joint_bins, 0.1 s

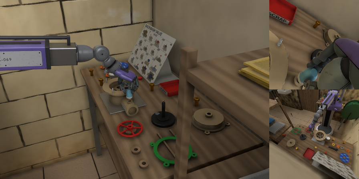R joints 16 83 84 -12 -47 22, 690 -204 128, 1 1 -100, 84 -54 0, 19, tips 15 29 122, 25 63 123, 6 63 122, -8 28 64, -17 31 57. Torso joints 701. Base. Camera 170 -1062 694, 47 73 -49, 83 -56 -4

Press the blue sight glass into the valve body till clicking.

128 127 128 128 129 128 12 128 128 128 128 128 128 128 128 128 128 128 128 128 128 128 128 128 128 128
